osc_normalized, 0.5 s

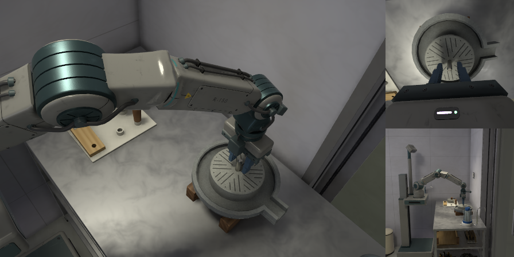R 650 -275 137, -1 0 -100, 1 -100 0, 36. Base. Camera 235 -525 807, 45 46 -77, 76 -64 6

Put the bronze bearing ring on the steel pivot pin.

[-0.082, 0.202, 0.272, 0.014, 0.000, 0.132, 0.35, 0.000, 0.000, 0.000]
